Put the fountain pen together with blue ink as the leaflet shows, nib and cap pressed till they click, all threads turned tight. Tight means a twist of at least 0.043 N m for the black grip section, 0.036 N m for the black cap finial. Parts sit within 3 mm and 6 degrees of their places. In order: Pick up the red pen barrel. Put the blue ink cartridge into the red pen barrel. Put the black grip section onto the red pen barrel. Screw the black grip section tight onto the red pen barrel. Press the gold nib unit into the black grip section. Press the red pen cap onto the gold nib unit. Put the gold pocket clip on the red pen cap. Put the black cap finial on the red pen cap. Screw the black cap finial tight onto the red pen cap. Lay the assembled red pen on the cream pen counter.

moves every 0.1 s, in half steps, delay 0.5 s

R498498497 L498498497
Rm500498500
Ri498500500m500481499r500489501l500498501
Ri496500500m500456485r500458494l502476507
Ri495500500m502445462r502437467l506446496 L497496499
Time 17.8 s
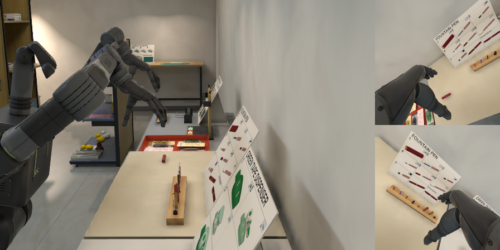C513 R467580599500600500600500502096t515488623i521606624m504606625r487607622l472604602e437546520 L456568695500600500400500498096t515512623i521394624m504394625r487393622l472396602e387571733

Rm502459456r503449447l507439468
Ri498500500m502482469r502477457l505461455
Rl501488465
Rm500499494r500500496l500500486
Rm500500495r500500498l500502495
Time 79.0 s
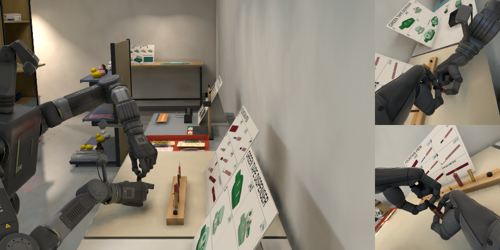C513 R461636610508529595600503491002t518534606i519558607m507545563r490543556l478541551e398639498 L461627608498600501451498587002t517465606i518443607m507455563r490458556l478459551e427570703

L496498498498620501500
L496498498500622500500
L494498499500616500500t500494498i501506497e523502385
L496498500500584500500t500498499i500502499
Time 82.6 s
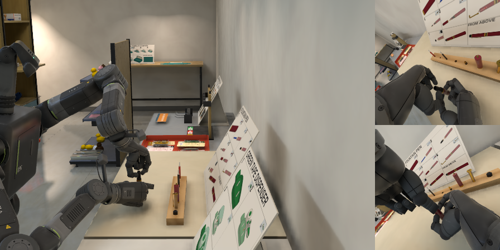C513 R461636610508529595600503491002t518534606i519558607m507545563r490543556l478541551e399640498 L460627608498600500453499412009t518470606i518436608m507457574r490459566l478461559e433556659

hold
hold
L499500503500498500500t500495500i501505500e494490494
L498498501499494498500e491482489
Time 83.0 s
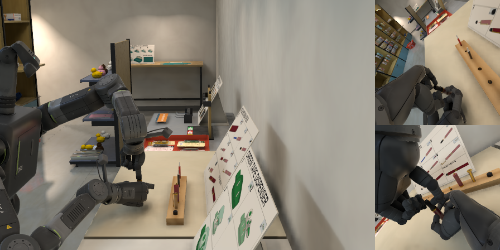C513 R461636610508529595600503491002t519534606i519558607m507545563r490543556l478541551e399640498 L460627608498600501518501402009t518470606i518436608m507457574r490459566l478461559e435562650

L498496501499496498500i501505500
L498496501500502500500t500498500i500505500
L498500504500508500500t500503500i500501500e506510506
L499498503500510500500t500500498i500503498r500500499e508516509
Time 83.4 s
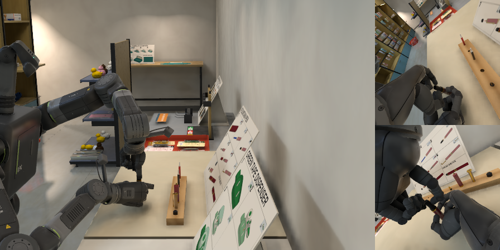C513 R461636610508529595600503491002t518534606i519558607m507545563r490543556l478541551e399640498 L460627607498600500521501402009t518470606i518436608m507457574r490459566l478461559e435562650

L499498503498514501500t501496497i501505497m500500497r500500497l501500497e509516511
L499500503498524501500t501493497i502507496
L499496503497556499500i501506497m500500497r500500497
L498498504499592498500t500493497i501508496m500500497r500500497l501499498e483456527
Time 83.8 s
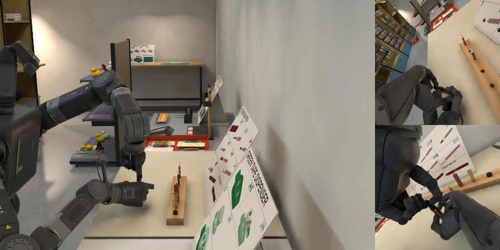C513 R461636610508529595600503491002t518534606i519558607m507545563r490543556l478541551e399640498 L460627607499600500523500403002t518466607i519441608m507457574r490459566l478461559e433560649

L500498504499614498500m500500497l501499498
L500498504497620499500m500500497r500500497l500500498e484460562
L502498503498620501500m500500497l500500498e494486586
L502498503498620501500m500500497r500499497l500500498
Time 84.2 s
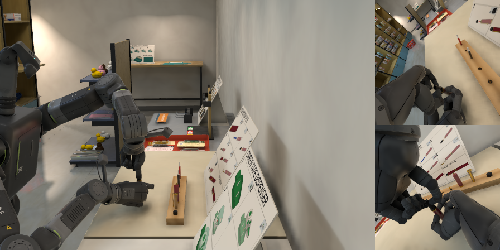C513 R461636610508529595600503491002t518534606i519558607m507545563r490543556l478541551e399640498 L460627608498600500512500401001t518466606i519443607m507456571r490460563l479461557e435562651

L501500502498618501500
L501500502496618500500m500500497r500499498l500499498e487518613
L500500500496620500500
L500500500497618499500m500499498r500499498e481538610
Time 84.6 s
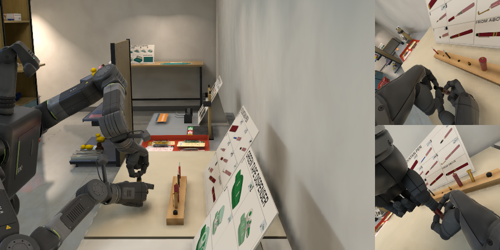C513 R461636610508529595600503491002t519534606i519558607m507545563r490543556l478541551e399640498 L460627608498600500454499411000t518465606i519443608m507456568r490460561l479460555e432555660

L500500500497608499500
L500498500497598499500e482534570
Rt501521487i503481488 L500498500498592501500
L499498498498588501500
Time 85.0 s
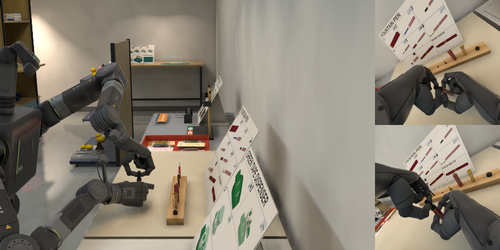C513 R461636610508529595600503491002t518534606i519558607m507545563r490543556l478541551e399640498 L461627608498600500401498484000t518465606i519443608m507456565r490459558l479460552e430556680

L499500498498584501500
L499500498497584499500e511548510
L499498498497586499500
L499498498497590499500
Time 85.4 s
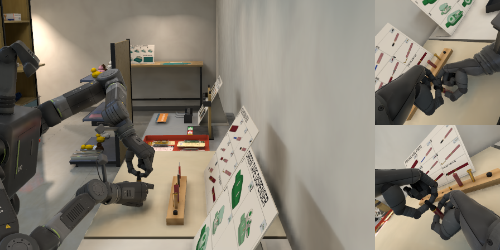C513 R461636610508529595600503491002t518534606i519558606m507545563r490543556l478541551e398640498 L461628608498600500417498556001t518465606i518443608m507456563r490458556l478459551e427563698

L498500497498600501500e535560457
L496500498498610501500
L496498498497618499500e542534411
L494498499497620499500
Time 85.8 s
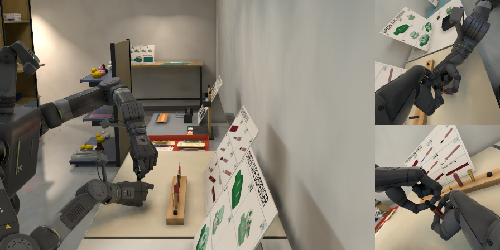C513 R461636610508529595600503491002t518534606i519558607m507545563r490543556l478541551e399640498 L461628607498600501456499590001t518465606i518443608m507455563r490458556l478459551e427572703

L494498499499620498500
L494500499499618498500t500494497i502507496r500499500l500499500e525502384
L497498499500588500500t500498499i501503499
L498498501502546499500t500501500i500499500r500501500l500501500
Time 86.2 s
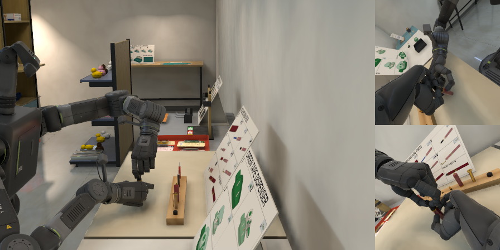C513 R461636610508529595600503491002t518534606i519558607m507545563r490543556l478541551e399640498 L461628607498600500529500596001t518465606i519443608m507455563r490458556l478459551e434583695

Li499499500r500501500l500501500
Lt500502500i499498500
L499498503502466499500t500503501i500497500
L501498502502424499500t500504500i500496500e490498572
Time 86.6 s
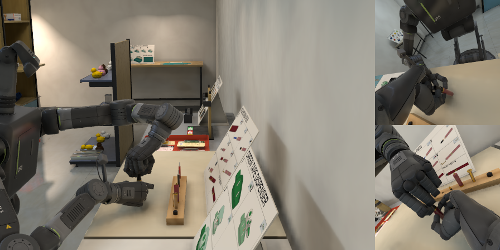C513 R461636610508529595600503491002t518534606i519558607m507545563r490543556l478541551e399640498 L461628607498600499590502544001t518465606i519444608m507455563r490458556l478459551e440587675

L503498505502394499500
L503498505502386499500t499500500i499497500m500501505r500500503l500500503
L500498504500384500500m500502507r500501504l501501503e467484603
L499496503500386500500m499501509r500501507l501501506
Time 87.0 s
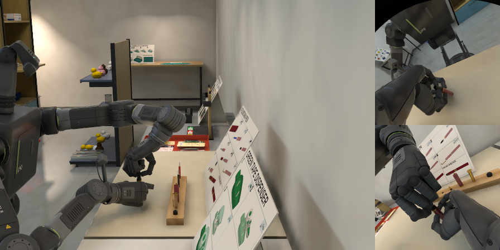C513 R461636610508529595600503491002t518535606i519558607m507545563r490543556l478541551e399640498 L461628607498600499597502525003t518467606i518442608m507455563r490458556l478459551e441586669

L499496503500390500500m499500506e460454576
L499498503500394500500m500499504r500500504l500501504e461436555
L499498503500404500500l500500502
Re499500503 L499496503499412498500r500500502l500500502e468418513
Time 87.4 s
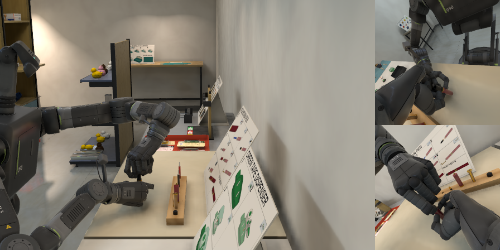C513 R461636610508529595600503491002t518535606i519558607m507545563r490543556l478541551e399640498 L461628607499600501572500569009t518471606i518438608m507456563r490458556l478459551e438586685

L498498504501416497500m500500501
L497496502502418499500
L496498500500420500500e495460477
L498498501500418500500e513500476
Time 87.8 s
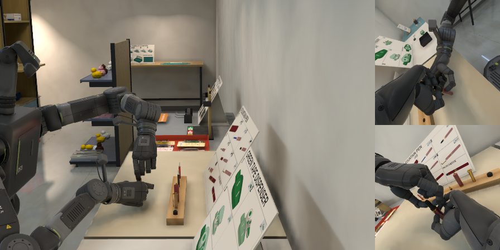C513 R461636610508529595600503491002t518535606i519559607m507545563r490543556l478541551e399640498 L461628607498600501495499600008t518469606i518436608m506457573r490459564l479461558e430577700

L497500502502408499500e526514463
L497498502503396501500
Rt502520489i504480487 L497496499502388499500e524470405
L497496499503384501500
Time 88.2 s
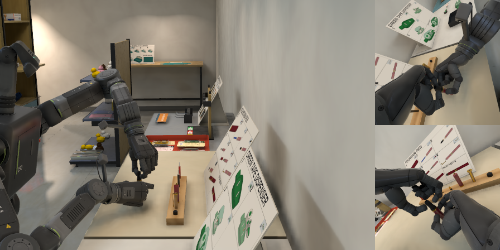C513 R461636610508529595600503491002t518535606i519559607m507545563r490543556l478541551e399640498 L461628608499600500446499584008t517469606i518436608m507457574r490459566l478461559e425561700

L496498500503384501500
L494498501503384501500e514486393
L494500501504388500500e505484394
L496498500506386501500
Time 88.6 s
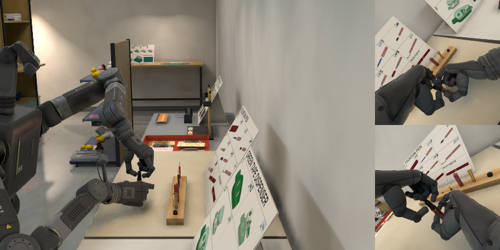C513 R461636611508529595600503491002t518535606i519559607m507545563r490543556l478541551e399640498 L461628608498600500405498531008t517469606i518436608m507457574r490459566l478461560e428561693

L494498499504388502500e503506409
L494498499501388502500
L496496498502388499500e522556451
Re498500501 L497498499503390501500e518550461
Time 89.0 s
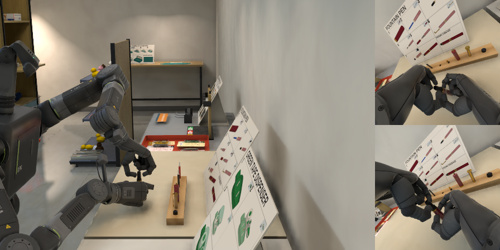C513 R461636610508529595600503491002t518535606i518558607m507545563r490543556l478541551e399640498 L461628608498600499411498455008t517469606i518436608m507457574r490459566l478461560e432556673

L498502501501426502500e506522471
L498498501500468500500
L496498500
hold
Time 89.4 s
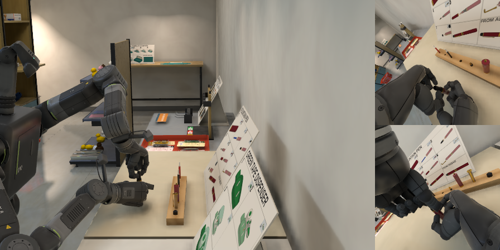C513 R461636610508529595600503491002t518534606i518558607m507545563r490543556l478541551e399640498 L460628608499600500468499405008t517469606i518436608m507457574r490459566l478461560e433556655

hold
L499498503500496500500t500495500i501505500e496492493
L501498502500494500500e492486491
Li501505500e498496492
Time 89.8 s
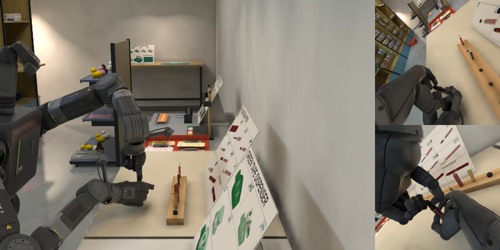C513 R461636610508529595600503491002t518534606i518558607m507545563r490543556l478541551e399640498 L460628607498600500520500402008t517469606i518436608m507457574r490459566l478461560e435562650

L498500501498502501500t500501500i500505500
L497500502498506501500t500503500i500503500e507512507
L499496503500510500500t500499498i500503498m500500499l501500499e505510509
L497500502500514500500t501494496i502506495m500500497r500500497l501500497e505510509
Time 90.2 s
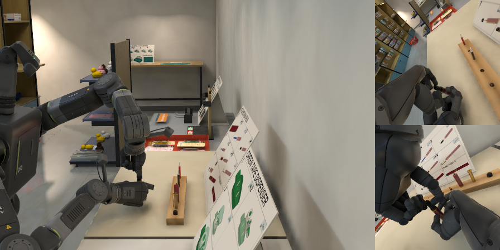C513 R461636610508529595600503491002t518534606i518558607m507545563r490543556l478541551e399640498 L460628608498600500522501402005t517467606i518439608m507457574r490459566l478461560e434562650

L497500502500524500500t501491495i502509494e507512512
L499498503498556501500m500500497e499492522
L500498504497590499500t500491496i501510495m500500497r499500497l500500498e489466532
L500498504497612499500m500500497l500500498
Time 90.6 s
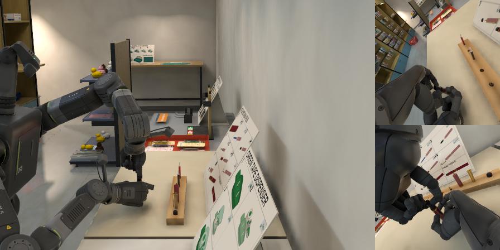C513 R461636610508529595600503491002t518535606i518558607m507545563r490543556l478541551e399640498 L460627607498600500521500402003t517468607i518443609m507457574r490459566l478461560e434561650

L500498504497616499500m500500497r500500497l500500498
Ri505480486 L502500503498616501500m500500497r500499497l501499498e491480573
L502500503497616499500
L501500502497616499500t501491496m500500497r500499497l500499498
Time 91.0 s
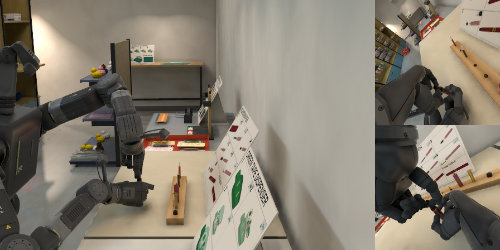C513 R461636610508529595600503491002t518535606i518558607m507545563r490543556l478541551e399640498 L460628608497600500493500400000t518465605i519443607m507457570r491460563l479461557e435563652

L501500502496616500500e487512604
L501502502497614502500
L499502503498614501500m500499498r500499499l500499498
L501502502497608499500e480538594
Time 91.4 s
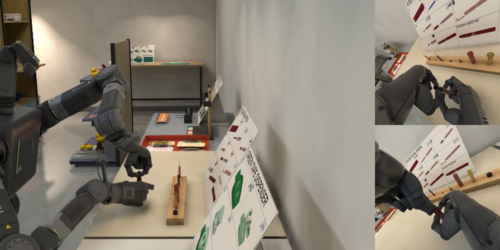C513 R461636610508529595600503491002t518535606i518558607m507545563r490543556l478541551e399640498 L461628608497600500424498435000t518465606i518444608m507457567r490459559l479460554e433556664

L500502500496604500500
L500502500497596502500m500499500r499499499
L500502500497588502500
L500502500497584502500
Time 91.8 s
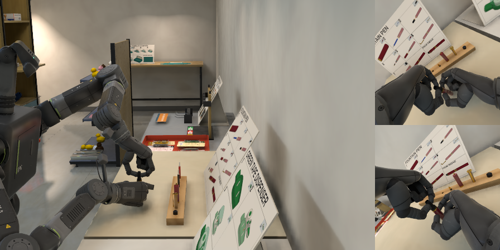C513 R461636610508529595600503491002t518534606i518558607m507545563r490543556l478541551e399639498 L461628608497600500400497500000t518465606i518444608m507457564r490459557l479459552e430558684

L501502497497586502500e516580514
L499502498497586502500e525606499
L499502498497592502500e532610476
L497502499498600501500
